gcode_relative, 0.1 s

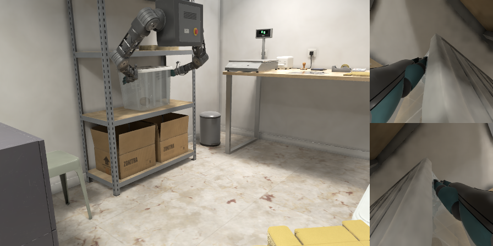R 551 -501 870, 34 89 -32, 92 -38 -9, 28, tips 50 105 75, 30 144 96, 5 153 102, -18 145 97. L 578 -197 865, 16 -93 -32, -97 -20 11, 27, tips 47 -107 74, 28 -144 96, 4 -153 101, -18 -145 97. Base. Camera -1101 1616 1101, 53 -81 -24, -84 -55 -2

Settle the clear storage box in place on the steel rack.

T1 G91 G1 X0.6 Y-0.1 Z-5.2 A0.0 B0.0 C0.0 S36.5
T2 G91 G1 X0.0 Y0.4 Z-4.7 A0.0 B0.0 C0.0 S35.9
T2 M100 (thumb) 1.4 0.6 -0.3
